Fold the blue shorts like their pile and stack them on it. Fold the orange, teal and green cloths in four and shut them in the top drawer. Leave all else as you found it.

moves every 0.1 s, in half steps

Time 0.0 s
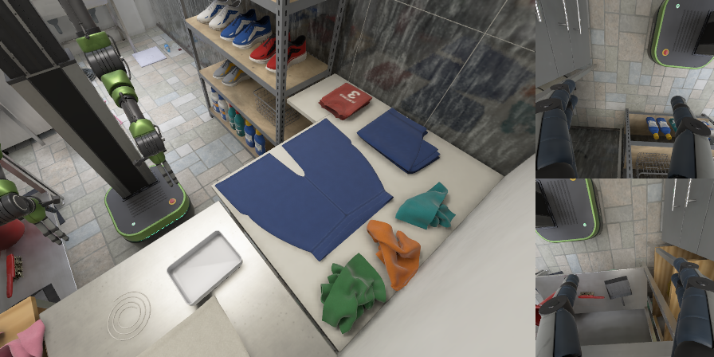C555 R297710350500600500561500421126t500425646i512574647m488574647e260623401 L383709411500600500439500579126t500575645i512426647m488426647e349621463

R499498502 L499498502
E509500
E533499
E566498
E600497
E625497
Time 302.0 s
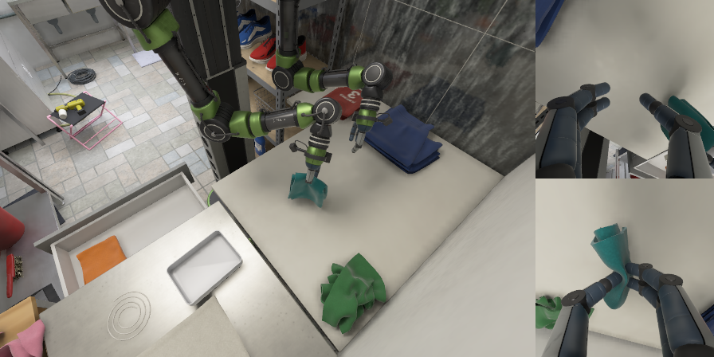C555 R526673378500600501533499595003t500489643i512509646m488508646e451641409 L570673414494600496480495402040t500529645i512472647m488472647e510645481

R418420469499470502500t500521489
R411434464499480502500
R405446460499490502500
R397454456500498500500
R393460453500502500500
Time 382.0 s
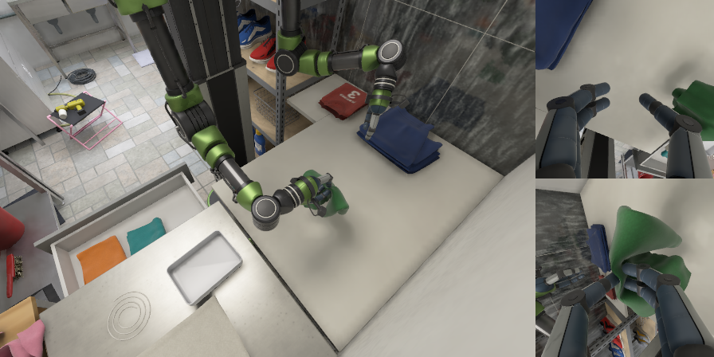C555 R536664359564562546450579464001t500487644i512505645m488505644e438625394 L579658415498599485470485406040t500529645i512472647m488472646e512628480

hold
hold
hold
hold
hold
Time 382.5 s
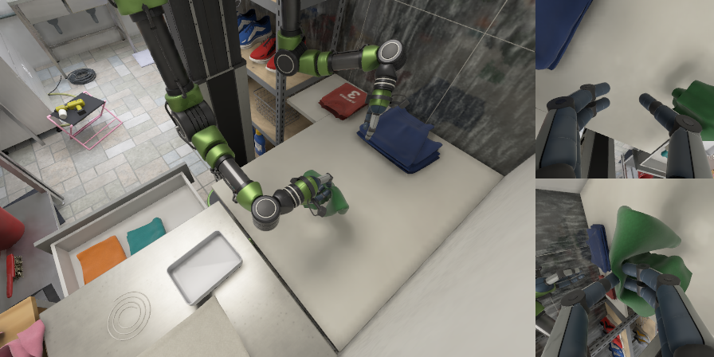C555 R536664359564562546450579464001t500487644i512505645m488505644e438625394 L579658415498599485470485406040t500529645i512472647m488472646e512628480

hold
hold
hold
hold
hold
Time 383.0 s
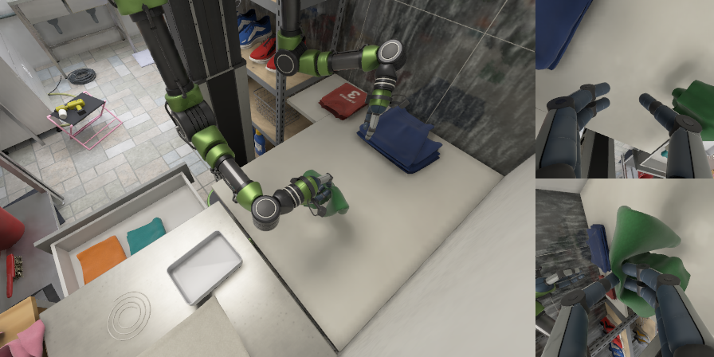C555 R536664359564562546450579464001t500487644i512505645m488505644e438625394 L579658415498599485470485406040t500529645i512472647m488472646e512628480

hold
hold
hold
hold
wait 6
R506498515498500503500 L507492508
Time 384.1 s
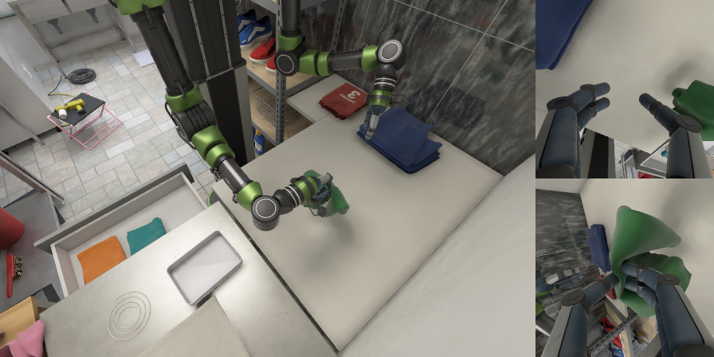C555 R536664359564562546450579464001t500487644i512505645m488505644e438625394 L579658415498599485470485406040t500529645i512472647m488472646e512628480

R517498531494500508500 L516486515
R530496556489498514500 L532476527
R540496576485498519500 L542470537
R547496589482498524500 L548468542
R551496595480500525500 L551466542
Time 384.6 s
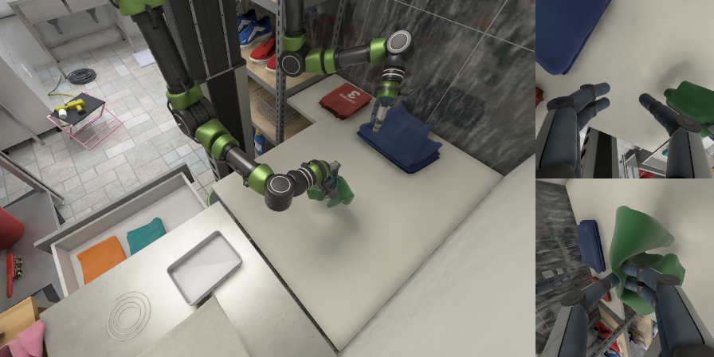C555 R542664371556572541442569457001t500487644i512505645m488505645e438626399 L586654421498599485470485406040t500529645i512472647m488472646e516628479

R550496596480500525500 L551468542
R548496595482500524500 L549472541
R545494595482500524500 L548476539
R544496594482498524500 L546478538500498500500
R542500596484498521500 L542482537501496498500
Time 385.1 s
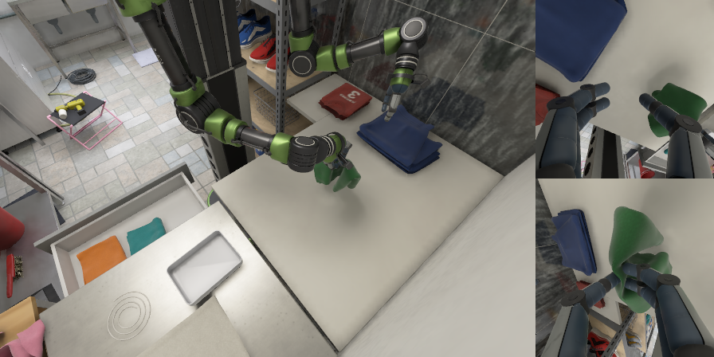C555 R552664390542586530431552449001t500488644i512506646m488505645e439626404 L596649428498599485470485406040t500529645i512472647m488472646e524627477

R541506595485498519500 L543484536500494497500
R538514595487498517500 L539486535500492497500
R537522596488498516500 L540486533499490494500
R535530595488498516500 L538488532499490494500
R532532593489498514500 L535490530501492496500
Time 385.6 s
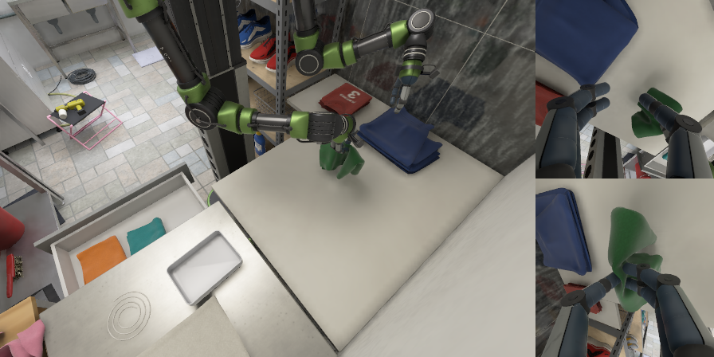C555 R560668408530593523427538443001t500488644i512506646m488505645e445625407 L604646435501599485475485404040t500529645i512472647m488472646e529626477

R526530581490500513500 L529494525500492497500
R520526566493500510500 L523496520500494497500
R512516540495500506500 L512498514
R504506521
hold
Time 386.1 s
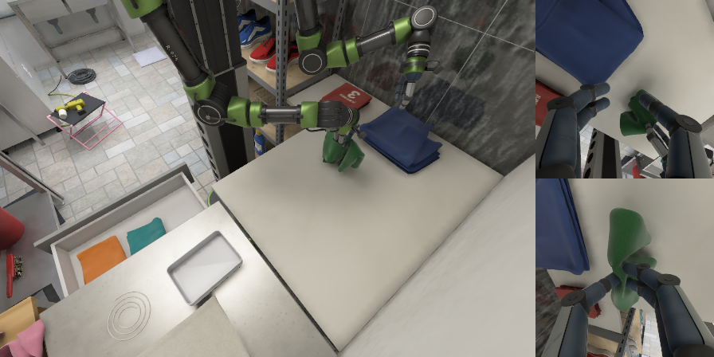C555 R563672418525595519425531442001t500488644i512506646m488505645e450624410 L608646438503599484478485404040t500529645i512472647m488472646e531625478

hold
R497498500
hold
L497498500
hold
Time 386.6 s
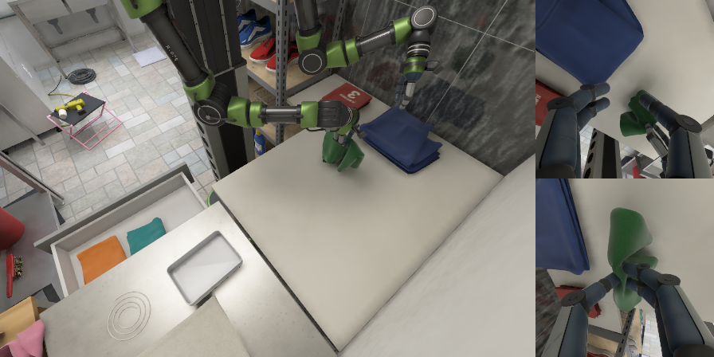C555 R563672418525595519425531442001t500488644i512506646m488505645e450624410 L608646438503599484478485404040t500529645i512472647m488472646e531625478

hold
L496496499
hold
hold
hold
R497498500499500502500
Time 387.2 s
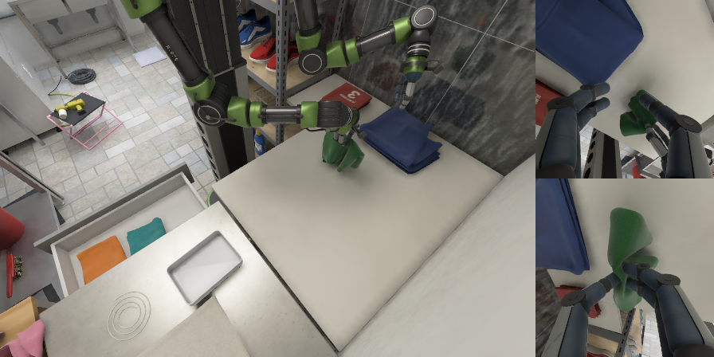C555 R563672418525595519425531442001t500488644i512506646m488505645e450624410 L608646438503599484478485404040t500529645i512472647m488472646e531625478

R497498500496500505500
R499498502493500510500
R499496502487500517500
R500494503482500524500
R500494503478500529500
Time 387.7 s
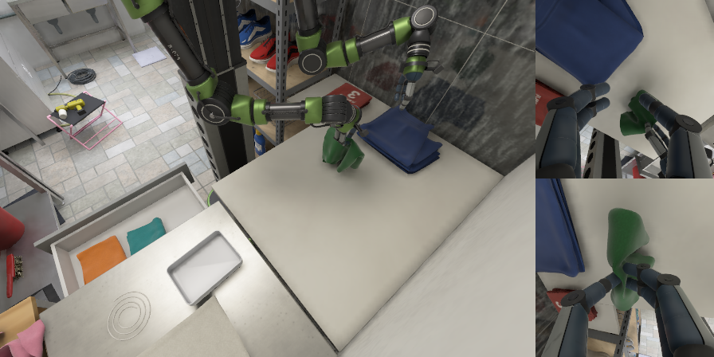C555 R563672418517598513423522440001t500488644i512506646m488505645e454623410 L608646438503599484478485404040t500529645i512472647m488472646e531625478

R500494503477500530500
R500494503475500529500
R500494503475500529500
R500494503477500530500
R499494502477500530500
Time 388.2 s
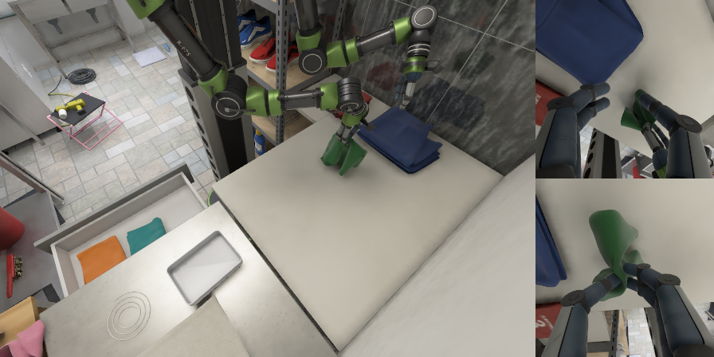C555 R563672419497600497421496439000t500488643i512506646m488506646e464618412 L608646438503599484478485404040t500529645i512472647m488472646e531625478

R500496503477500530500
R500496503477500530500i500483491
R500496503479500527500
R499496504484500521500
R498496503490500513500
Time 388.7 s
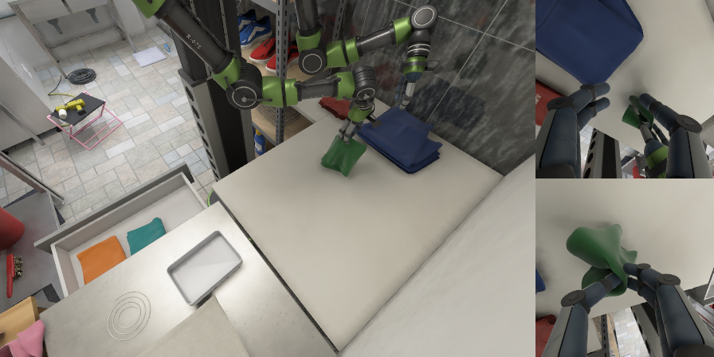C555 R564671419478596483424472441000t500489643i512506646m488506646e475612415 L608646438503599484478485404040t500529645i512472647m488472646e531625478

hold
hold
R496498499
hold
hold
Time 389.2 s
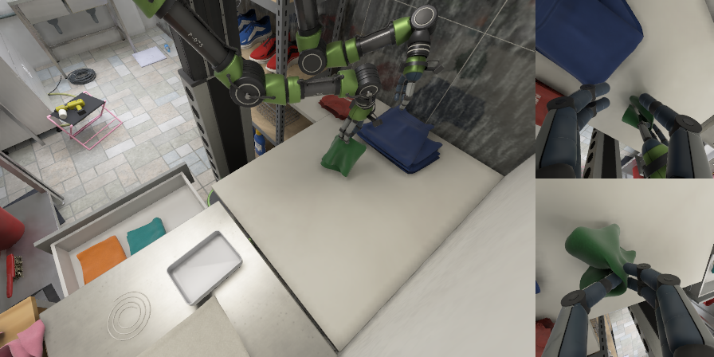C555 R563671419476595481425469442000t500489643i512506646m488506646e477611416 L608646438503599484478485404040t500529645i512472647m488472646e531626478

hold
hold
hold
hold
hold
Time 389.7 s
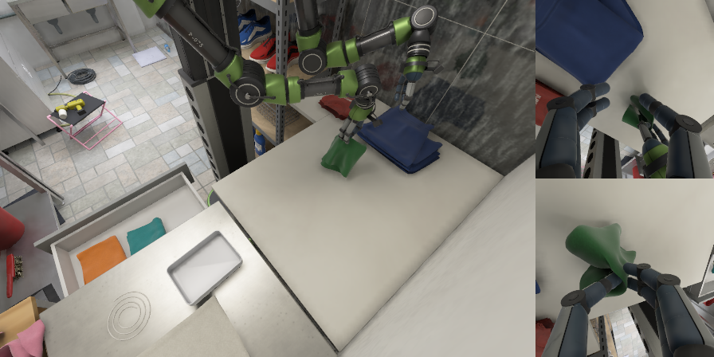C555 R563671419476595481425469442000t500489643i512506646m488506646e477611416 L608646438503599484478485404040t500529645i512472647m488472646e531625478

hold
hold
hold
hold
hold
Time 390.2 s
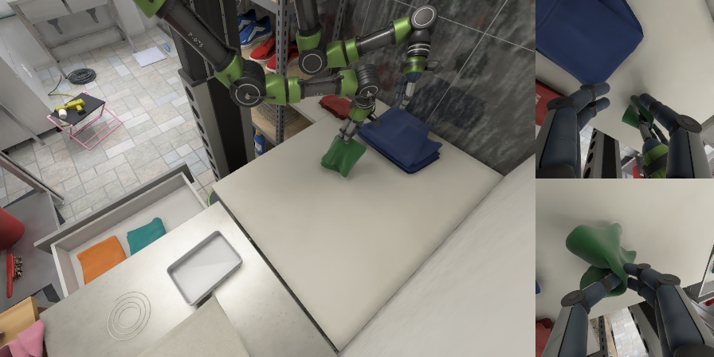C555 R563671419476595481425469442000t500489643i512506646m488506646e477611416 L608646438503599484478485404040t500529645i512472647m488472646e531625478

hold
hold
hold
R497506500
R497518500500500497500
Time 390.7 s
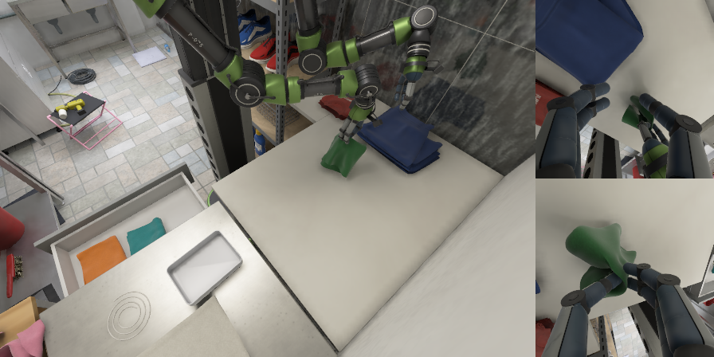C555 R563671419476595481425469442000t500489643i512506646m488506646e477611416 L608646438503599484478485404040t500529645i512472647m488472646e531625478

R496532499501500496500
R496544499505500494500
R494546498505500494500
R494546498506500492500
R491542495507500490500
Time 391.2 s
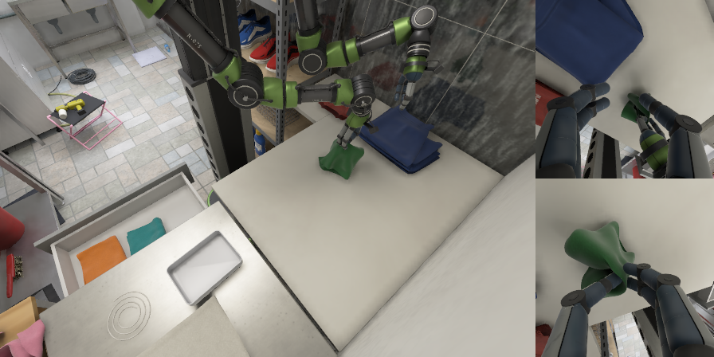C555 R563679418479596483424473441000t500489643i512506646m488506646e475612415 L608646438503599484478485404040t500529645i512472647m488472646e531625478

R486536492509500489500
R475532483510500487500
R466528476509500485500
R459524471511500483500
R456522469512500481500
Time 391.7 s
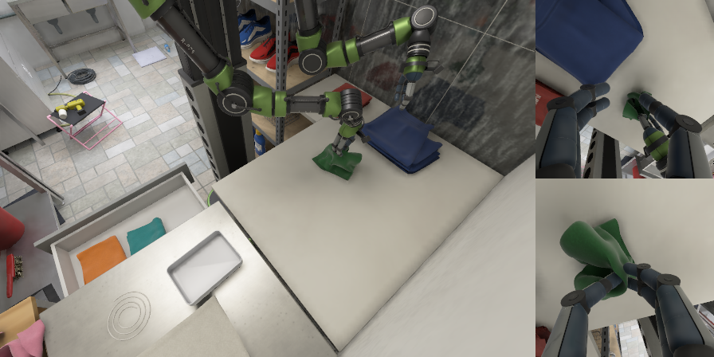C555 R559686415488599489422484440000t500489643i512506646m488506646e466617413 L608646438503599484478485404040t500529645i512472647m488472646e531625478

R456522469515500481500
R458522470516500479500
R458522470517500478500
R458522470517500478500
R458520470517500478500
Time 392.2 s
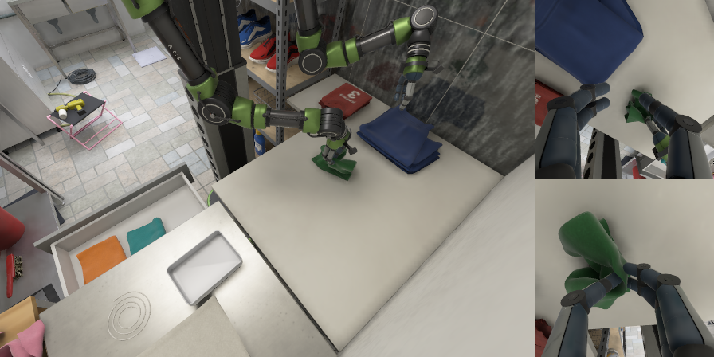C555 R552691409501600500421501439000t500488643i512506646m488506645e452623410 L608646438503599484478485404040t500529645i512472647m488472646e531625478

R458520470518500476500
R458522470520500475500
R458524470520500475500
R458524470521500473500
R459524471521500473500
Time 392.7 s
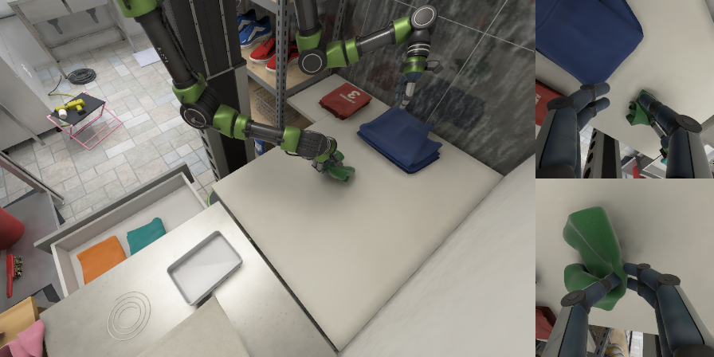C555 R544695404517598513423522440000t500488643i512506646m488505645e440626409 L608646438503599484478485404040t500529645i512472647m488472646e532625478

R459524471520500470500
R459524471520500470500
R458524470520500470500
R458522470521500473500
R458522470521500473500
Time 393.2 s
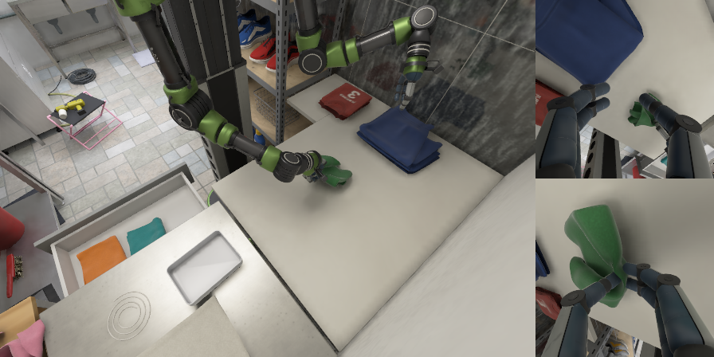C555 R537700398535590527430545445000t500488644i512506646m488505645e432628409 L608646438503599484478485404040t500529645i512472647m488472646e532625478

R459520471521500473500
R459518471522500471500
R459516471521502473500
R459512468518502476500
R459510468514502478500
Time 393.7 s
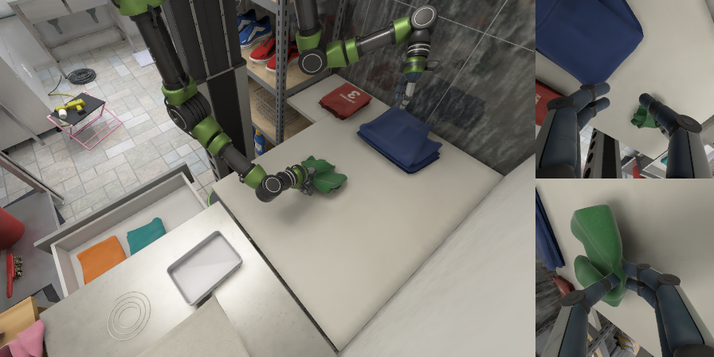C555 R530704393550577539439564453000t500488644i512506645m488505645e431627407 L608646438503599484478485404040t500529645i512472647m488472646e532625478

R457506467512500481500
R458506470511500486500
R462504474510500487500
R470502480507500490500
R480500487
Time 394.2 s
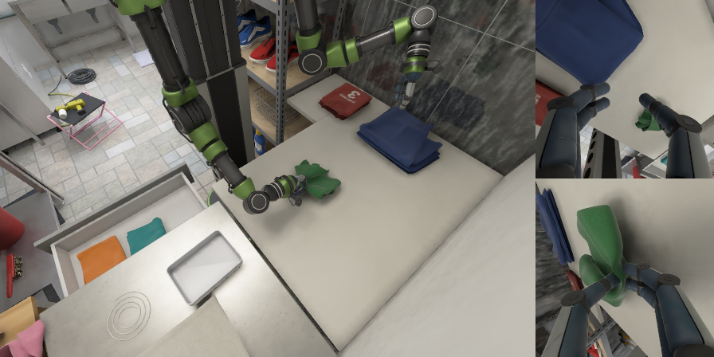C555 R523705387558568544446573458000t500488644i512505645m488505645e432627404 L608646438503599484478485404040t500529645i512472647m488472646e532625478

hold
hold
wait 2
Rt500519490i500486493m500486494
Rt500505497i500501498m500501499
Rt500484501i500521501m500522502
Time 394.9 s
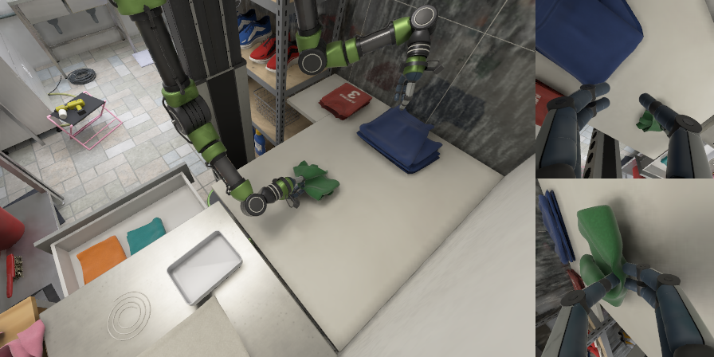C555 R522705386559567545447574459001t500487644i512506645m488505645e432627403 L608646438503599484478485404040t500529645i512472647m488472646e532625478

Rt500474502i500532501m500533502
Rt500471502i500532501m500532501
Rt500483501i500519500m500519500
Rt500494500i500507500m500507500
Ri500505500m500505500
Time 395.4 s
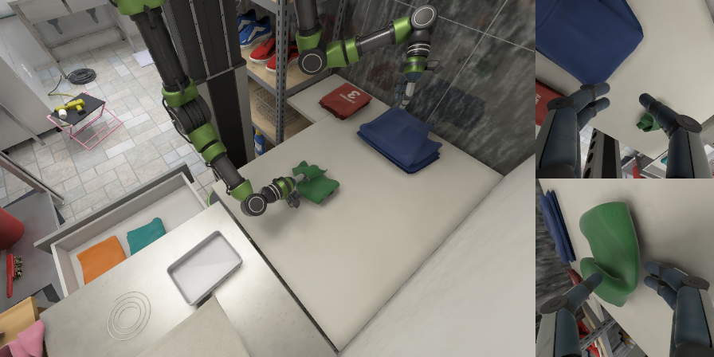C555 R522704386559567545447574459058t500460646i512535646m488534646e432627403 L608646438503599484478485404040t500529645i512472647m488472646e532625478

Rt500501500m500506501
R498502503i500506501
R499502504m500507501
Ri500507501m500508500
R499502504i500507501m500508500
R499502504m500508500
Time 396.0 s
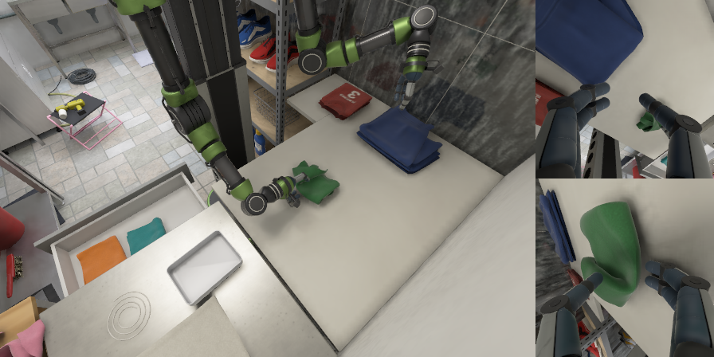C555 R522704386559567545447574458059t500461646i512536646m488536646e432627403 L608646438503599484478485404040t500529645i512472647m488472646e532625478

R499500504i500507501
Ri500507501m500508501
R500500503
hold
R498500503
R498500503i500505500
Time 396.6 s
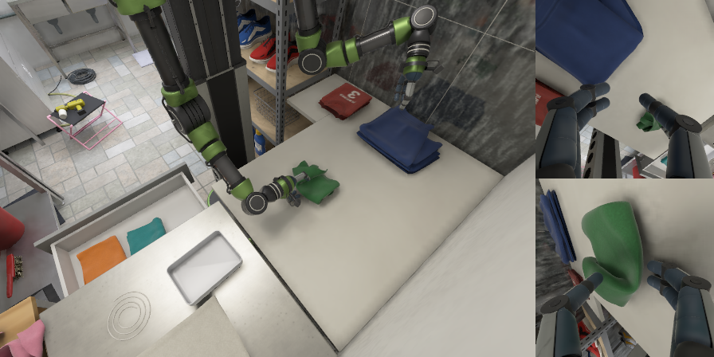C555 R522703386559567545447574458062t500461646i512539647m488539647e432627404 L608646438503599484478485404040t500529645i512472647m488472646e532625478

R498498503
Rm500505500
R494496501i500503500m500504500
R490496497500500500500m500503500
R485494491498500503500i500501500m500502500
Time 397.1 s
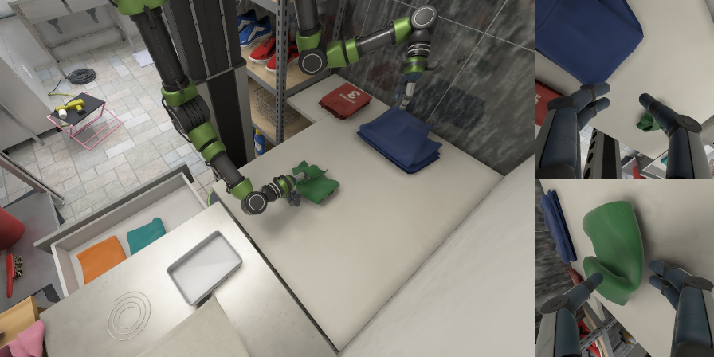C555 R522703386559568545447574458064t500461646i512542647m488542647e431627404 L608646438503599484478485404040t500529645i512472647m488472646e532625478

R473490482i500499500m500501500
R466488476496500505500i500497500m500498500
R461484472496500505500i500496500m500496500
R461482472495498506500
R469480478493496510500
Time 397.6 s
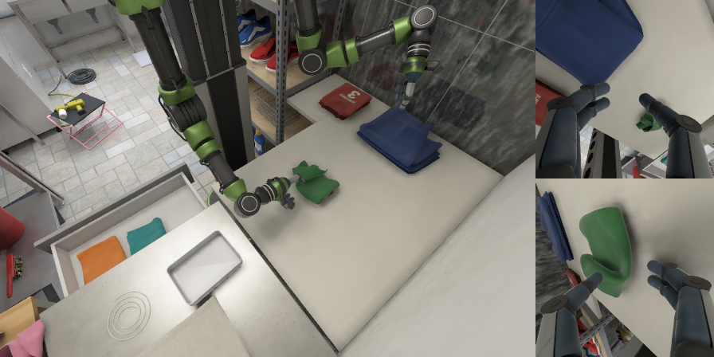C555 R516700381556571543445571456061t500461646i512539647m488539647e429628406 L608646438503599484478485404040t500529645i512472647m488472646e532625478

R478474483489492511500
R489462484484484518500
R498452483479478521500
R506442482476474524500
R509438482475474526500
